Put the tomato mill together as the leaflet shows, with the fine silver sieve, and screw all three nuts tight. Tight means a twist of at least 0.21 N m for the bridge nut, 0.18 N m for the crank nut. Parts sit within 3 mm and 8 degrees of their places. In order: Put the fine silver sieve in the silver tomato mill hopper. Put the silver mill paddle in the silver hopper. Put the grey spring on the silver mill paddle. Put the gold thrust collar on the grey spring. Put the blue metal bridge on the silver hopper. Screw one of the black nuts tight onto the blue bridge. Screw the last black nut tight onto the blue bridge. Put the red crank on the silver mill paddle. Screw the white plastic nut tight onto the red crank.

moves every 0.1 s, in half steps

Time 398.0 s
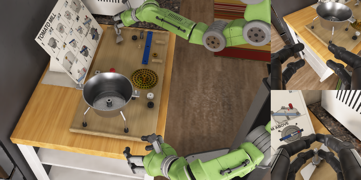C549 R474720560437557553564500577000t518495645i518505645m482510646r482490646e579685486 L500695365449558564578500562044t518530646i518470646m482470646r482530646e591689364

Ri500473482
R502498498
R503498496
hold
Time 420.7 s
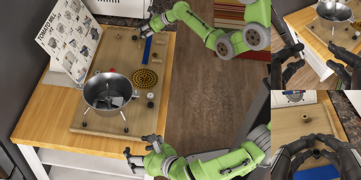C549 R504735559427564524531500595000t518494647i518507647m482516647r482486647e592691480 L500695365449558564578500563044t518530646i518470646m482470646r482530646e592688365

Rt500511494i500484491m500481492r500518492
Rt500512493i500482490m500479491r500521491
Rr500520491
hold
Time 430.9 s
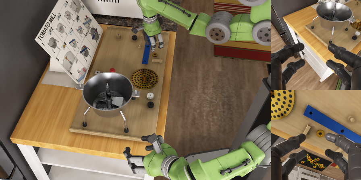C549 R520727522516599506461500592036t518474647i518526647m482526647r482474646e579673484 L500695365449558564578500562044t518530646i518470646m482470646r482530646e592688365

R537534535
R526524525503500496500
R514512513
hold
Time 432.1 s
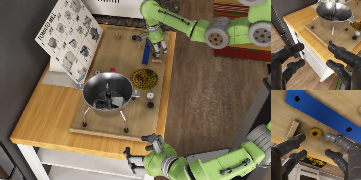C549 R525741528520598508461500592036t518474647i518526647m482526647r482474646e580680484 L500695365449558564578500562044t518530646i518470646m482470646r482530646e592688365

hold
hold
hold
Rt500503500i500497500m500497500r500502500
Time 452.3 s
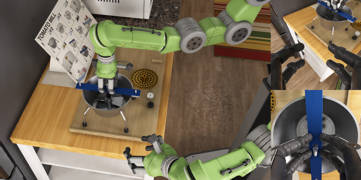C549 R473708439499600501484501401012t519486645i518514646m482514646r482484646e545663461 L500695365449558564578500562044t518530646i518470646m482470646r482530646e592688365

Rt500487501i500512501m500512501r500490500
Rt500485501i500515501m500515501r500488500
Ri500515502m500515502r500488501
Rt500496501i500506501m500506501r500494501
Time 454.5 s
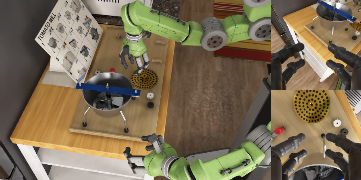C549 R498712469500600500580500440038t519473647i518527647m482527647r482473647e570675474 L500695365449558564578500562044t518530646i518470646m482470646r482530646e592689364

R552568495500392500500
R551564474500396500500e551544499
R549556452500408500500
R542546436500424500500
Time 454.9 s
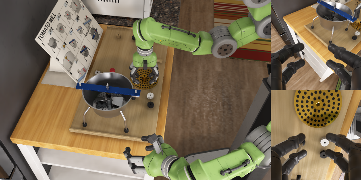C549 R508726464500600500599500511038t519473647i518527647m482527647r482473647e582684474 L501695365449558564578500562044t518530646i518470646m482470646r482530646e592689364

R534534435500446500500
R527524440500466500500
R520516443498482500500
R518512444498490500500
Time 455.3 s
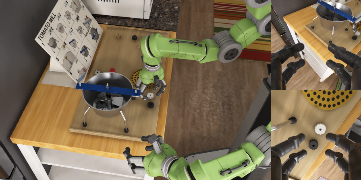C549 R513731451500600501592500539038t519473647i518527647m482527647r482473647e585687473 L500695365449558564578500562044t518530646i518470646m482470646r482530646e592689364

R515506450
R511504459
R506502477
R503500492
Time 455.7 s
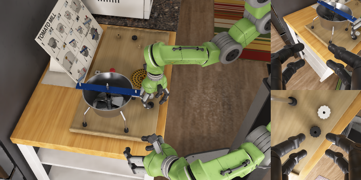C549 R516733442500600501591500541038t519473647i518527647m482527647r482473647e585687472 L500695365449558564578500562044t518530646i518470646m482470646r482530646e592689364

hold
hold
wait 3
R502498502
hold
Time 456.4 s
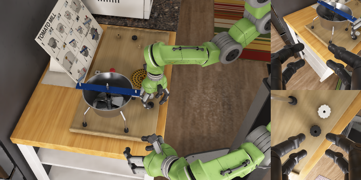C549 R516733442500600500591500541038t519473647i518527647m482527647r482473647e585687472 L500695365449558564578500562044t518530646i518470646m482470646r482530646e592689364

hold
hold
R502514500e500496500
R502530498
R504540499
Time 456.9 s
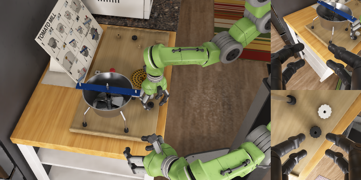C549 R516736442500600500591500541038t519473647i518527647m482527647r482473647e585687472 L500695365449558564578500562044t518530646i518470646m482470646r482530646e592688364

R504536501
R502528500500500500500
R502520500
hold
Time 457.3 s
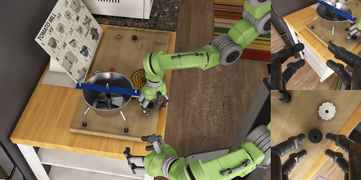C549 R516742441501600500591499541038t519473647i518527647m482527647r482473647e586690472 L500695365449558564578500562044t518530646i518470646m482470646r482530646e592689364

hold
hold
R502500502t500504500i500497500m500497500r500503500
Rt500509500i500491500m500492500r500509500
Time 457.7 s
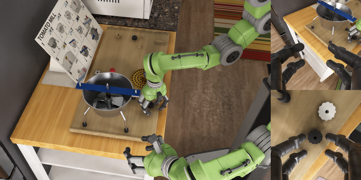C549 R516743442500600500591500541034t519475647i518525647m482525647r482475647e586690472 L500695365449558564578500562044t518530646i518470646m482470646r482530646e592689364

Rt500513500i500487500m500488500r500512500
Rt500503499i500497499m500497499r500503499
Rt500508496i500489495m500490496r500510496
Rt500514493i500478490m500483492r500517492
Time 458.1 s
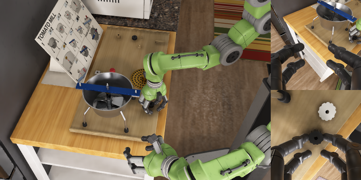C549 R516743442500600500591500541022t519481646i518520646m482514644r482486644e586690472 L500695365449558564578500562044t518530646i518470646m482470646r482530646e592689364

Rt500519492i500473488m500478490r500522490
Ri500474489m500485493
Ri500474489m500489495r500511495
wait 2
R504478501
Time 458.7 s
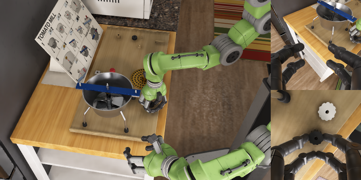C549 R516742442500600500591500541021t519482646i518519646m482506641r482494641e586690472 L500695365449558564578500562044t518530646i518470646m482470646r482530646e592689364

R503458505
R498452522
R495456542
R487464561
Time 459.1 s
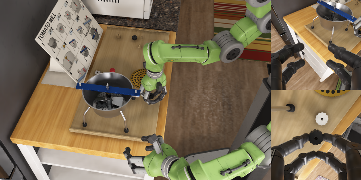C549 R515733447500600500591500541021t519482646i518519646m482506641r482494641e586687473 L500695365449557564578500562044t518530646i518470646m482470646r482530646e592689364

R482474570
R473474572
R467466571
R455448571
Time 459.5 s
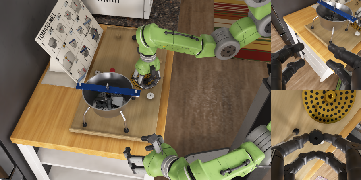C549 R508726463500600500591500541021t519482646i518519646m482506641r482494641e583684474 L500695365449558564578500562044t518530646i518470646m482470646r482530646e592689364

R443434569
R429426559
R420424541500496500500
R412424515500494500500
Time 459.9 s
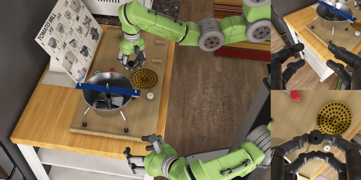C549 R492711473501600499591499542021t519482646i518519646m482506641r482494641e567674475 L500695365449558564578500563044t518530646i518470646m482470646r482530646e592689364

R406430492502494502500
R404438469502492502500
R407444451502490502500
R410456436500490502500
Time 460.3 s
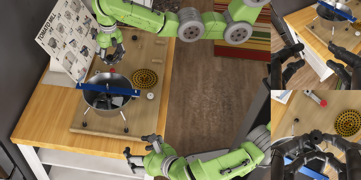C549 R472699466502600500588498548021t519482646i518519646m482506641r482494641e547661473 L500695365449558564578500563044t518530646i518470646m482470646r482530646e592689365

R414470422499492504500
R420484411499492504500
R427492404499492504500
R437498408499492504500
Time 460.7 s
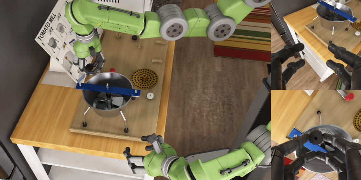C549 R455695448502600500585498553021t519482646i518519646m482506641r482494641e529652464 L500695365449558564578500563044t518530646i518470646m482470646r482530646e592689365

R449504420499492504500
R467516446
R485524471
R496518489
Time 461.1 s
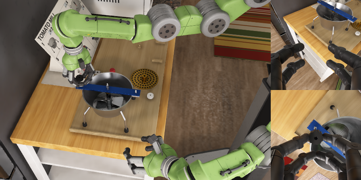C549 R448699438502600500583498555021t519482646i518519646m482506641r482494641e522647457 L500695365449558564578500563044t518530646i518470646m482470646r482530646e592689365

hold
hold
hold
R504500499
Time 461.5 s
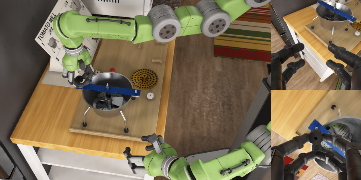C549 R448699438501600500583500555021t519482646i518519646m482506641r482494641e522648457 L500695365449558564578500562044t518530646i518470646m482470646r482530646e592689365

hold
R504504503
R503508507
R502512511
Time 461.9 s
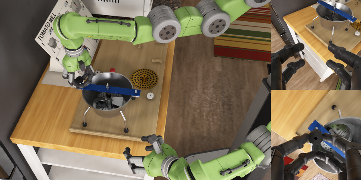C549 R448700438501600500583500555021t519482646i518519646m482506641r482494641e522649457 L500695365449558564578500562044t518530646i518470646m482470646r482530646e592689365

R500514510502500502500
R501516508
R501516504
R504516503
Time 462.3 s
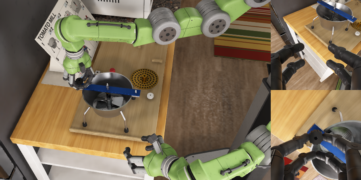C549 R447704439500600501583500555021t519482646i518519646m482506641r482494641e522651458 L500695365449558564578500562044t518530646i518470646m482470646r482530646e592689365

R504516501
R504512501
hold
hold
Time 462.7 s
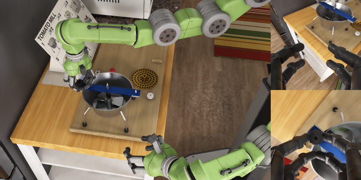C549 R447706439500600501583500555021t519482646i518519646m482506641r482494641e522653458 L500695365449558564578500562044t518530646i518470646m482470646r482530646e592689365

R500500500500522500500
R496498497498550500500
R492498499498580500500
R490498500498602500500
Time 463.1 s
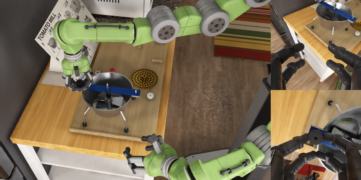C549 R446706439500600500597500525021t519482646i518519646m482506641r482494641e521650458 L500695365449558564578500562044t518530646i518470646m482470646r482530646e592689365

R487498504500612500500
R489498506500614500500
R490498510500614500500
R494500513500616500500
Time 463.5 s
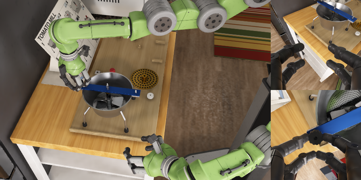C549 R442706440500600500577500437021t519482646i518519646m482506641r482494641e518642458 L500695365449558564578500563044t518530646i518470646m482470646r482530646e592689365

R495498515500614502500
R499498518500614502500
R503498519500614500500
R507500517500616500500
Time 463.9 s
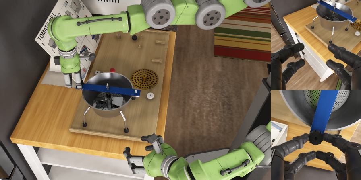C549 R440706443500600500504500400021t519482646i518519646m482506641r482494641e517635459 L500695365449558564578500562044t518530646i518470646m482470646r482530646e592689365

R511500518500616500500
R513500517500614500500
R518500513500614500500
R520500512500616500500
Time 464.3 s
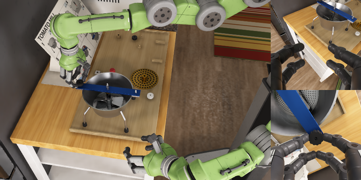C549 R442706447499600500428500431021t518482646i518519646m482506641r482494641e518635461 L500695365449558564578500562044t518530646i518470646m482470646r482530646e592689365

R523500508500614500500
R524500504500614500500
R524500500500614500500
R523500496500614500500
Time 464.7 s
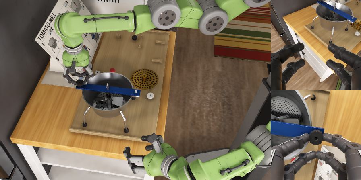C549 R445706448499600501400499508021t519482646i518519646m482506641r482494641e522638462 L500695365449558564578500562044t518530646i518470646m482470646r482530646e592689365

R522500492500614500500
R520500489500614500500
R519500487498614500500
R515500484498612500500
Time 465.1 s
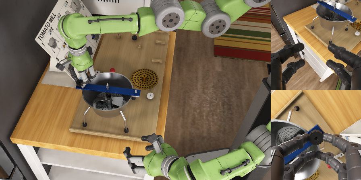C549 R448706446500600500440500580021t519482646i518519646m482506641r482494641e524640462 L500695365449558564578500562044t518530646i518470646m482470646r482530646e592689365

R511500482500614500500
R507500481500612500500
R505500485500594500500
R502500486500574498500t500514494i500480492m500492496r500508496
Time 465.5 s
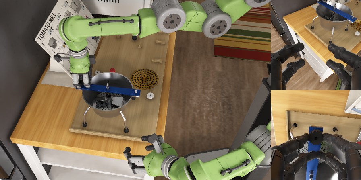C549 R449706443500600501509499600021t519482646i518519646m482506641r482494641e525641460 L500695365449558564578500562044t518530646i518470646m482470646r482530646e592689365

R502500490500550498500t500505499i500493498m500497499r500503499
R503500494500530500500t500499500i500500501m500501500r500499500
R504500499500514502500t500498500i500501500m500501500r500499500
R504500501498502500500t500498500m500502500r500498500
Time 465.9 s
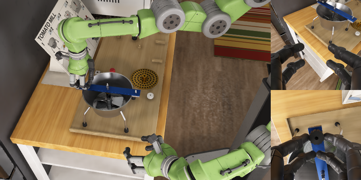C549 R449706442500600500529499596026t519481646i518522647m482507642r482493642e525640459 L500695365449558564578500562044t518530646i518470646m482470646r482530646e592689365

R504498503498484500500t500497500i500501499m500502500r500498500
R505496507500464500500t500494500i500504499m500508501r500492501
R504498513500430500500i500505500m500513503r500487503
R503498517500400500500m500513504r500487504
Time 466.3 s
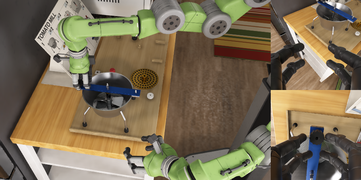C549 R449706443501600500492500600035t519475646i518526646m482517644r482483644e525642460 L500695365449558564578500562044t518530646i518470646m482470646r482530646e592689365

R501498518500386500500i500501500m500510503r500490503
R497496518500384500500i500499500m500506502r500494502
R493498515500382500500m500504501r500496501
R490498512498382500500
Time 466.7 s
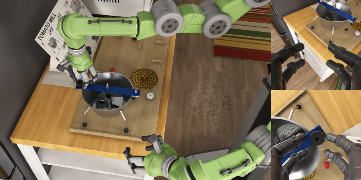C549 R448706446500600501419500559036t519475646i518526646m482525646r482475646e524646461 L500695365449558564578500563044t518530646i518470646m482470646r482530646e592689365

R488498510498384500500
R486498508500384500500
R485498504500382500500
R486496500500382502500
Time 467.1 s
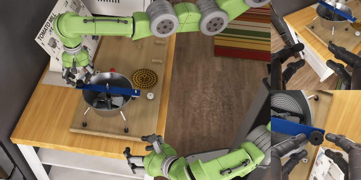C549 R444706448500600501403500477036t519475646i518526646m482526646r482474647e521647462 L500695365449558564578500563044t518530646i518470646m482470646r482530646e592689365

R487496494500382502500
R490498490500382500500
R492496488500384500500
R494498487500384500500
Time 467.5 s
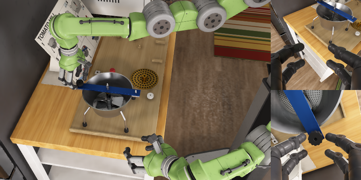C549 R441706445500600500454500411036t519475646i518526646m482526646r482474647e518646461 L500695365449558564578500563044t518530646i518470646m482470646r482530646e592689365

R498498486500382500500
R503498484498382502500
R507498483498382502500
R509498483500382500500
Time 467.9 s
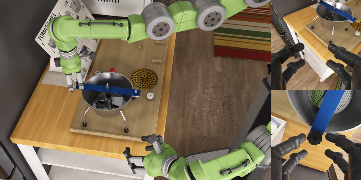C549 R441706441500600499538500408036t519475646i518526646m482526646r482474647e517647459 L500695365449558564578500562044t518530646i518470646m482470646r482530646e592689365

R513496486500382500500
R516498489500384500500
R519500493500384500500
R521498496500382500500
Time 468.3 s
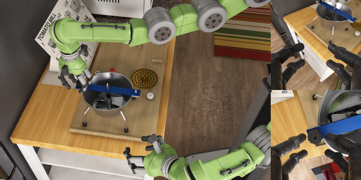C549 R443706439500600500595500469036t519475646i518526646m482526646r482474647e518651458 L500695365449558564578500562044t518530646i518470646m482470646r482530646e592689365

R522498500500382500500
R522498502500388500500
R518498503498408500500
R513500504498432500500t500502500i500498500m500498500r500503500
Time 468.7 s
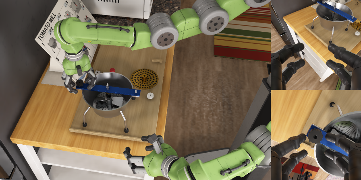C549 R447706439500600499591500542035t519475646i518526646m482526646r482474647e521656458 L500695365449558564578500562044t518530646i518470646m482470646r482530646e592689365

R509498506500460500500t500507500i500492500m500492500r500508500
R506498503500478500500t500511500i500488500m500489500r500512500
Rt500505500i500495500m500495500r500504500
Rt500503498i500493497m500494497r500506497
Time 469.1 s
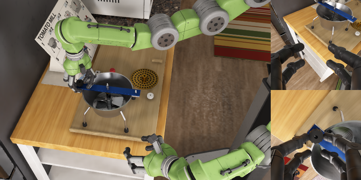C549 R447706439500600499583500555025t519480647i518521647m482517646r482483647e521658458 L500695365449558564578500562044t518530646i518470646m482470646r482530646e592689365

Rt500510495i500482492m500487493r500514493
R504500503500500500500t500516493i500475488m500479490r500522489
R504498503m500484492r500516492
Rt500518493i500474489m500488495r500512495
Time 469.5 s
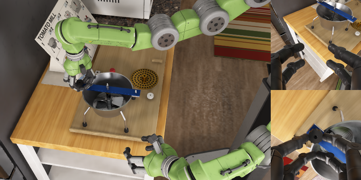C549 R448706439500600499583500555022t519481646i518519645m482506641r482495641e521658458 L500695365449558564578500562044t518530646i518470646m482470646r482530646e592689365

R502498502500504500500i500475490m500489496
R500498500500524500500t500512496i500482494m500496499r500504499
R496498499502548500500t500507498i500488496m500502501r500498501
R492498499502576500500i500489497
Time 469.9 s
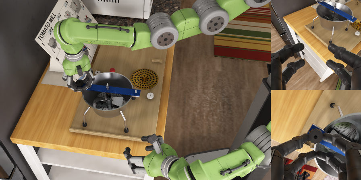C549 R446706439500600500594499533023t519481646i518519646m482508642r482493642e521656458 L500695365449558564578500563044t518530646i518470646m482470646r482530646e592689365

R488498500500598500500m500501501
R487498504500608500500t500510496i500486495m500497499r500503499
R487498506500608500500t500512496i500483494m500494498r500505498
R488498510500608500500t500514495i500481493m500492497r500507497
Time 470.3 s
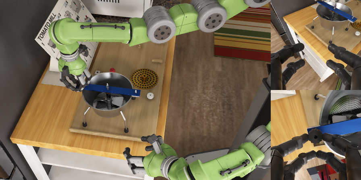C549 R443706439501600500590499457022t518481646i518519646m482507642r482494642e518649457 L500695365449558564578500563044t518530646i518470646m482470646r482530646e592689365

R492498513500610502500t500516494i500478491m500491496r500509496
R495498515502610500500t500517493i500476490m500489495r500511495
R497498518500610500500t500518492i500475489m500488494r500512494e491478507
R501498520500610500500e494488509
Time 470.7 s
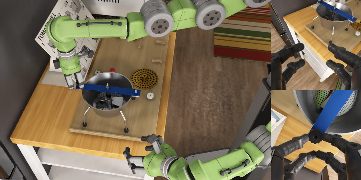C549 R440706442500600500531500405021t518481646i518519646m482506642r482495642e516644459 L500695365449558564578500562044t518530646i518470646m482470646r482530646e592689365

R505498519500610500500
R509498520500608500500
R513498519500608500500
R515498517500610500500
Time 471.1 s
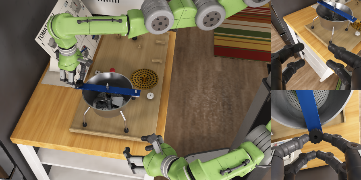C549 R440706446500600500453500412021t518481646i518519646m482506642r482495642e517642461 L500695365449558564578500562044t518530646i518470646m482470646r482530646e592688365

R518498513500610500500e513512508
R523498510500608500500e511520506
R523498508500610500500
R524500504500610500500e512512502
